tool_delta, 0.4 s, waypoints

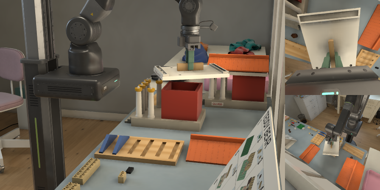R 175 300 1489, 1 100 0, 16 0 -99, 14. Base. Camera 521, 0 27 96, 100 1 0

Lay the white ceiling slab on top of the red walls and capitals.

R443485495500499541486
